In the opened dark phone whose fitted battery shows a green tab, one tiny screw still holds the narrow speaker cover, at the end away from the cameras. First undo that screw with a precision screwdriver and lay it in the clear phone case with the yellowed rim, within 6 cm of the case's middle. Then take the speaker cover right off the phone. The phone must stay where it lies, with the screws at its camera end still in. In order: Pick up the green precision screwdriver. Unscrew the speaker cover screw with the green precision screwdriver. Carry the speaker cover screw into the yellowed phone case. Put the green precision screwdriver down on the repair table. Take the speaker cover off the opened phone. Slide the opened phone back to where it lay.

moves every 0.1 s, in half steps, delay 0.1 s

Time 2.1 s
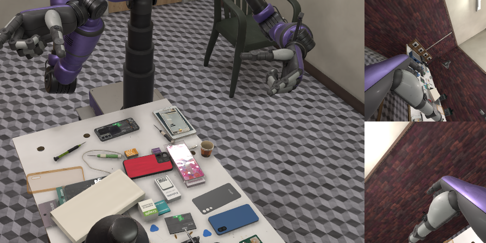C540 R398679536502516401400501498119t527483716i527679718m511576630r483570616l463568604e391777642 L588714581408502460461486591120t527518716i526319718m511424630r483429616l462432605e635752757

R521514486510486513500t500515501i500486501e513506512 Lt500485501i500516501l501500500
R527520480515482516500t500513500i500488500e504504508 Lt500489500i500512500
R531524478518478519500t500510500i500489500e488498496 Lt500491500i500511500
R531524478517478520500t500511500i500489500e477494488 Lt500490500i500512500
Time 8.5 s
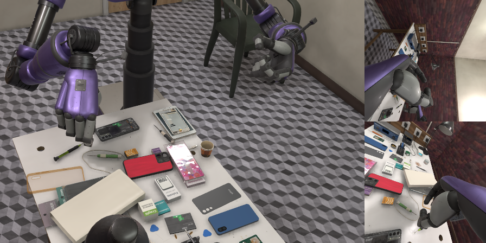C540 R442758530500600500503500400008t530557695i530607698m511576630r483570616l463568604e360757621 L581688575423451459486450585010t529444696i530391698m511424630r483430616l463432605e635750751

L493466492513506537500e490500473
L493466492514508538500e489500472
L492468491516508539500e489498472
Ri501500500 L493472490515508541500e489500472
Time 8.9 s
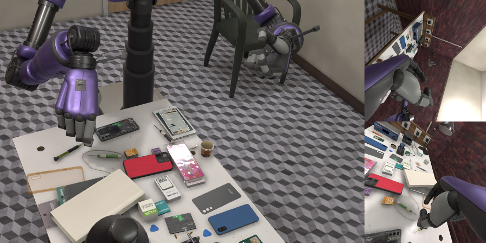C540 R442758530500600500503500400009t530557695i531607698m510576630r483570616l463568604e360757621 L581680573439434456507440580010t529444696i530391698m511424630r483430616l463432605e635749748

L494472488516508542500e487500470
R499498502m499500500 L494476488518510543500e487500470
L493474490518510543500e487500470
L491480488519512544500e487500470
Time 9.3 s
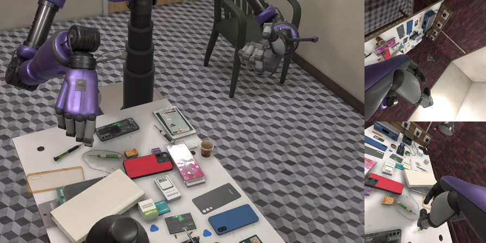C540 R442758530500600500503500400009t530557695i532607698m510576630r483570616l463568604e360757621 L581674569460423451534438571010t529444696i530391698m511424630r483430616l463432605e635748745

L491484486519512544500
L491486486518514546500
L488486489520514547500
L486490489523516547500
